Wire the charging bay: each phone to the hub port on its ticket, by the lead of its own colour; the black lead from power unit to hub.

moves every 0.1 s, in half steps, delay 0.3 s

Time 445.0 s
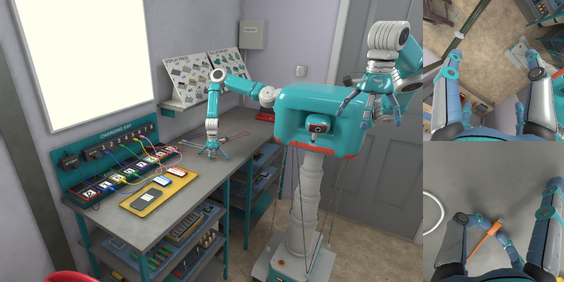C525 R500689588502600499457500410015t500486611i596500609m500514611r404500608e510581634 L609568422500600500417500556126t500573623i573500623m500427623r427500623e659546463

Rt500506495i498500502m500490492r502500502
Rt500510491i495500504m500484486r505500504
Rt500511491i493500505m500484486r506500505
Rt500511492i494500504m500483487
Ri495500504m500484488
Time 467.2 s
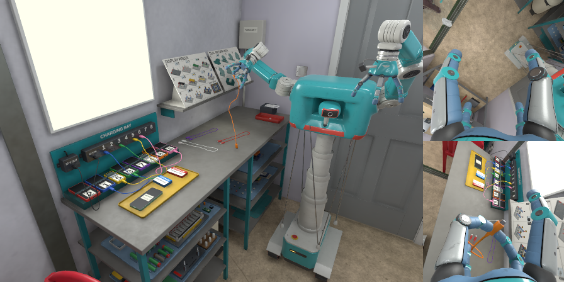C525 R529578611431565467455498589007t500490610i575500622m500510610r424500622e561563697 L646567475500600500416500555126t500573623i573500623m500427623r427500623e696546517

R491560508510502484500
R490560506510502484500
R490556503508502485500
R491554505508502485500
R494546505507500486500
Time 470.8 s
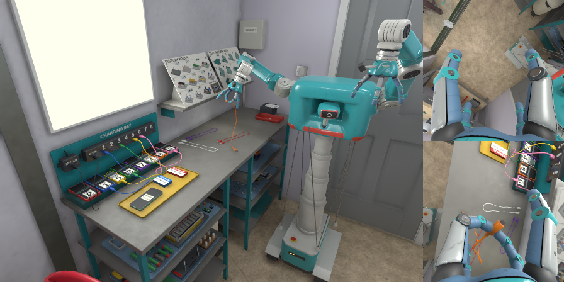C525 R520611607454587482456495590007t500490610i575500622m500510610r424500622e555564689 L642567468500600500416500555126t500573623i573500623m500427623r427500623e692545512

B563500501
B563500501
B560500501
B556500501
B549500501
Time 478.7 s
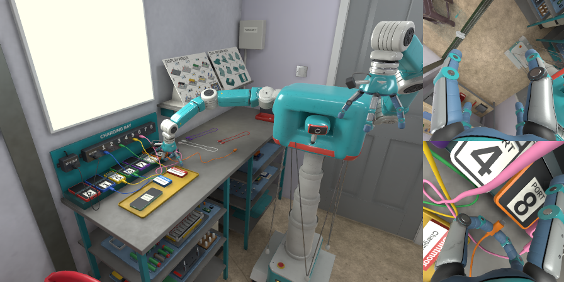C525 R436680570487598516556494583007t500490610i599500606m500510610r403500607e496603604 L609568417500600500416500555126t500573623i573500623m500427623r427500623e659545460

hold
hold
R498498504502500499500
R495498507
R492498507
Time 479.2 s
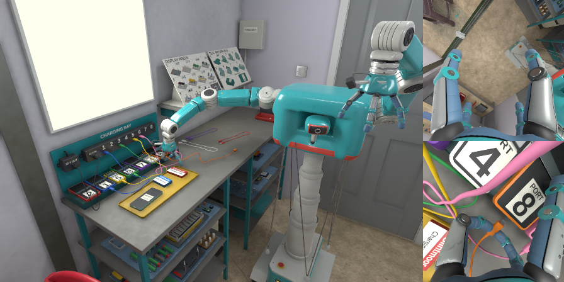C525 R435680570486598516556494583007t500490610i599500606m500510610r403500607e496603604 L609568417500600500416500555126t500573623i573500623m500427623r427500623e659545460

R492496507
R494494505501500502500
R497492505503500503500
R497494505
hold
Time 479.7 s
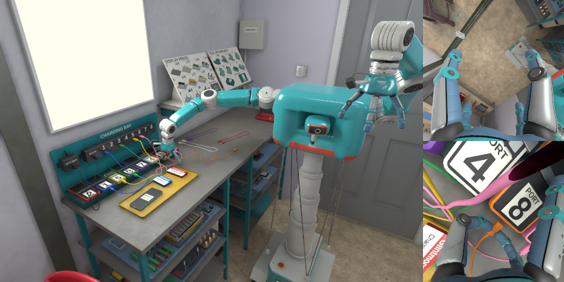C525 R434680571487598517556493583007t500490610i599500606m500510610r403500607e496604603 L609568417500600500416500555126t500573623i573500623m500427623r427500623e659545460

hold
hold
R500496503
hold
hold
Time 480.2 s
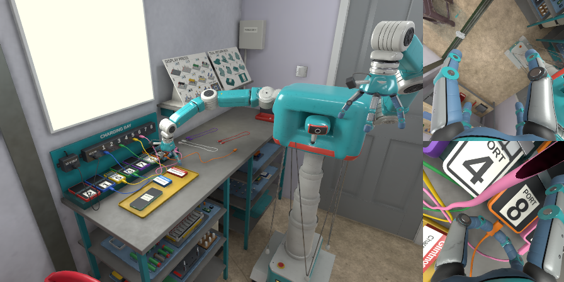C525 R433680571486597518555493583007t500490610i599500606m500510610r403500607e496604603 L609568417500600500416500555126t500573623i573500623m500427623r427500623e659545460

hold
Rt500508494i499500501m500486489r499500500
Rt500509494i496500503m500486490r501500502
Rt500518484i495500505m500475475r504500504
Rt500524474i495500504m500469459r505500504
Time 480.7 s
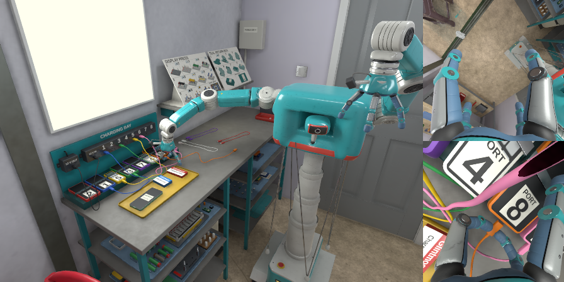C525 R433680571486597518556493583007t500490610i599500606m500510610r403500607e496604603 L609568417500600500416500555126t500573623i573500623m500427623r427500623e659545460

Ri495500504r505500504
Ri495500504r505500504
Ri495500504m500468458r505500504
R498496504i495500504r505500504
R497494505t500523473i494500504r506500504
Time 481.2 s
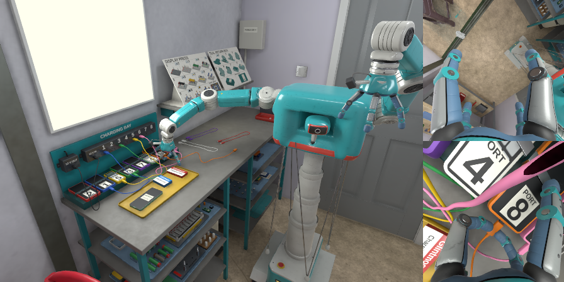C525 R433680571486597517555493583007t500490611i592500612m500511611r407500611e496604603 L609568417500600500416500555126t500573623i573500623m500427623r427500623e659545460

R494492508i494500504r506500504
R492492509500500503500i494500504m500469457r506500504
R488492510i494500503r506500503
R485492513503500503500
R483492514i497500502m500468456r504500502
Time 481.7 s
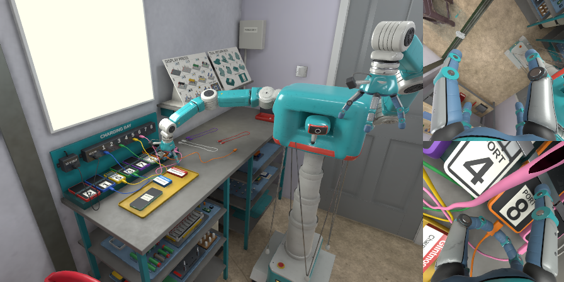C525 R433680571486598517555493583006t500490611i585500617m500510611r415500617e496604603 L609568417500600500416500555126t500573623i573500623m500427623r427500623e659545460

R483492514i495500502r505500502
R483492517
R483492517i497500501
Rt500524473i495500503m500467456
hold
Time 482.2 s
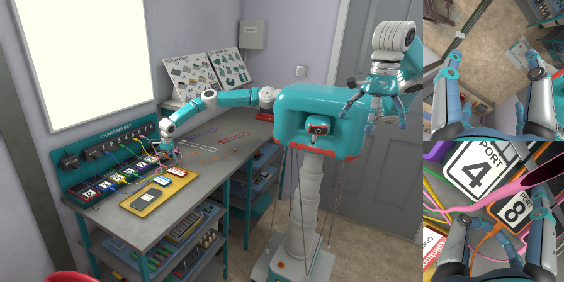C525 R432679572486597518555493583006t500491611i581500619m500511612r423500621e496604602 L609568417500600500416500555126t500573623i573500623m500427623r427500623e659545460

hold
R486494515t500522476i498500501m500469460r498500499
R491496511t500511489i505500497m500480480r490500495
R494496508500500500500t500496498i508500495m500499495r487500493
R498496504t500489501i514500490m500508499r484500490
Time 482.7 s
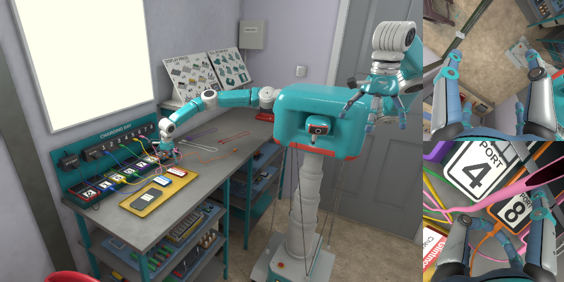C525 R432679572486597518555493583006t500491611i580500620m500511612r425500622e496604602 L609568417500600500416500555126t500573623i573500623m500427623r427500623e659545460

R501494502t500489501i511500492m500510500r487500491
R505492496499500498500i508500493m500510502
R509482495496502495500t500498500m500504501r496500496
R516472491491502492500i502500498
R532462485482508489500m500499500r499500499
